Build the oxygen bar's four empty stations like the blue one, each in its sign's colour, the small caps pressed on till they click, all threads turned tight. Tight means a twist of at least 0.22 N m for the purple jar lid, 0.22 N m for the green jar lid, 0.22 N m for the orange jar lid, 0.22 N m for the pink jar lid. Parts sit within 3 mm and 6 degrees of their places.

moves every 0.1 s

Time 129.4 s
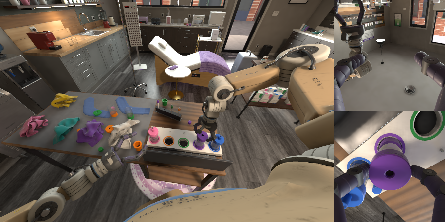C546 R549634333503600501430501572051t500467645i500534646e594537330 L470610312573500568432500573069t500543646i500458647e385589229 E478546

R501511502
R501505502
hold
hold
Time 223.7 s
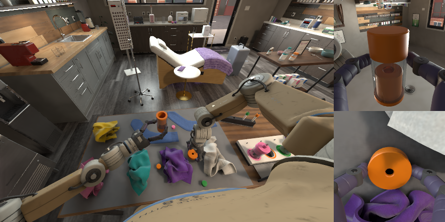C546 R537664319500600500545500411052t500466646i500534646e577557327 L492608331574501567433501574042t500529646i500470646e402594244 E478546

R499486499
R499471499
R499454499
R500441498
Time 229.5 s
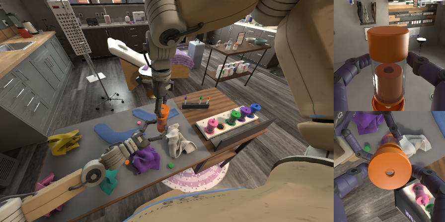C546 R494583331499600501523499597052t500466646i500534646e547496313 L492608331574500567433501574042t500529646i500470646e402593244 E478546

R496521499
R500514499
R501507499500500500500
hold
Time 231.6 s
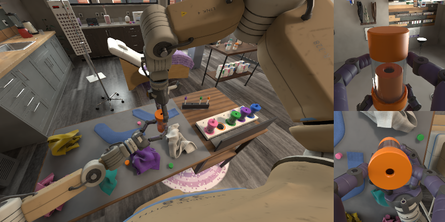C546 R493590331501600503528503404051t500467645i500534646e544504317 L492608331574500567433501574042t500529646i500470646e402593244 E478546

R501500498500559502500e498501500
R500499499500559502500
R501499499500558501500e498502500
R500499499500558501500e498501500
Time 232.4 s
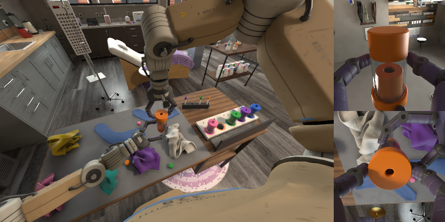C546 R493590331501600501401501484051t500467645i500534646e544504318 L492608331574500567433501574042t500529646i500470646e402593244 E478546

R501499499500557502500e500502501
R501499499500559501500e499501500
R500499499500557501500
R500499498500547501500
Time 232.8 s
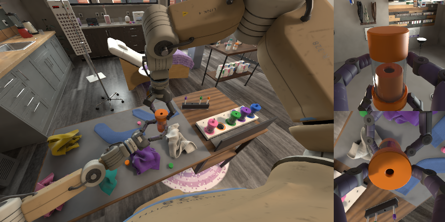C546 R493590331500600501421499561051t500467645i500534646e545505318 L492608331574500567433501574042t500529646i500470646e402593244 E478546

R501499499501536501500t500523494i500466489
R501499499501521501500t500508499i500488498
Rt500499500i500501500
Rt500497500i500503500
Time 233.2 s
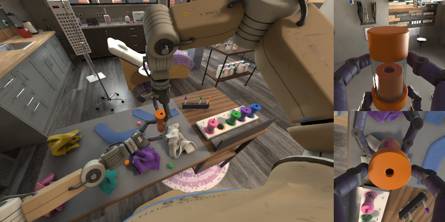C546 R493590331499600502446498584054t500465646i500535646e546507320 L492608331574500567433501574042t500529646i500470646e402593244 E478546

Rt500496500i500505500
Rt500495500i500505500
Rt500495500
Rt500497500i500502500
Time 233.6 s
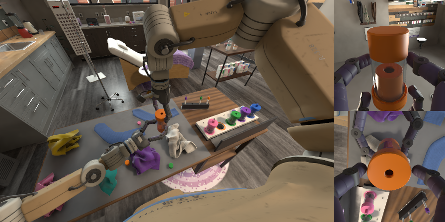C546 R493590331499600502446498584063t500461646i500540646e546507320 L492608331574500567433501574042t500529646i500470646e402593244 E478546

R501499498500498500500t500499500
R501499498500488499500e497496497
R501499499500474499500
R500499499500460499500
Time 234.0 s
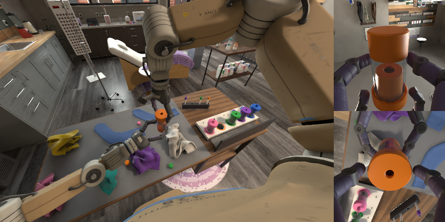C546 R493590331500600502432499573065t500459646i500541646e545506319 L492608331574500567433501574042t500529646i500470646e402593244 E478546

R500499499500449499500
R501498498500445499500e495490493
R501498498500444499500
R501498498500442498500
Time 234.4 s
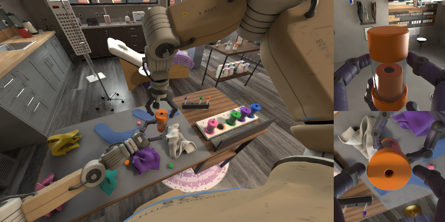C546 R493591331500600501401500516065t500459646i500541646e544502316 L492608331574500567433501574042t500529646i500470646e402593244 E478546

R501499499500442498500
R500499499500443499500e495491491
R500499498500443499500
R501498498500443499500
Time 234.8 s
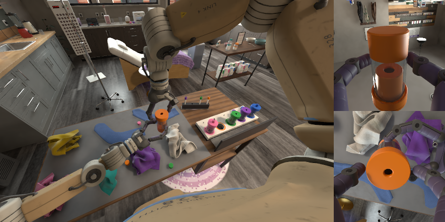C546 R493590331501600502428502431065t500459646i500541646e543498313 L492608331574500567433501574042t500529646i500470646e402593244 E478546

R501498499500444499500
R501499499500443499500
R500499499500444499500e498500500
R500498498500443499500
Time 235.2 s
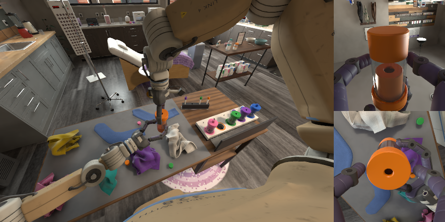C546 R493590331501600503501503400065t500459646i500541646e542496311 L492608331574500567433501574042t500529646i500470646e402593244 E478546

R501498499500443499500e500502501
R501498499500443499500
R501499499500443499500e500503502
R501499498500443499500e499502502
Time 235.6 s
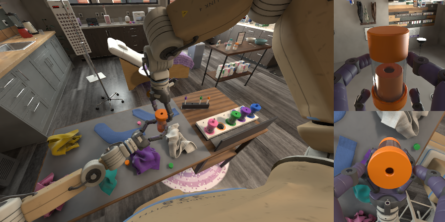C546 R493590331500600503574502432065t500459646i500541646e542496311 L492608331574500567433501574042t500529646i500470646e402593244 E478546

R501499498500444499500e499503503
R501499499500442498500e498502502
R500499499500444499500
R500499499500444499500e498501500
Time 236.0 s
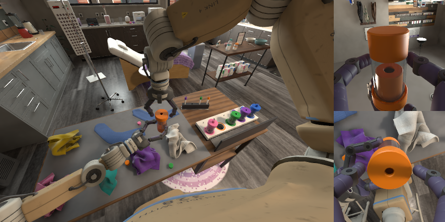C546 R493591331500600502600500507065t500459646i500541646e542496311 L492609331574500567433501574042t500529646i500470646e402593244 E478546

R501498499500443499500
R501498498500443499500e499503501
R501498498500443499500
R501499499500443499500e498503502
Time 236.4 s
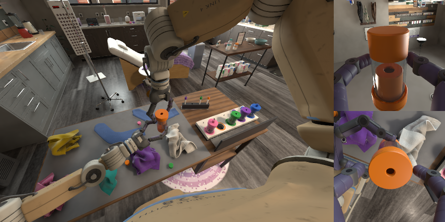C546 R493590331500600502570499571065t500459646i500541646e543495311 L492608331574500567433501574042t500529646i500470646e402593244 E478546

R500499499500446498500
R500499499500452499500
R500498498500464499500t500505500i500495500
R501498498500480500500
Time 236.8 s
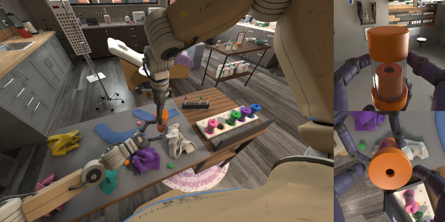C546 R493590331500600502506498600065t500459646i500541646e542494309 L492608331574500567433501574042t500529646i500470646e402593244 E478546

R501499499500493500500t500505500i500495500
Rt500505500i500495500
Rt500505500i500495500
Ri500492499
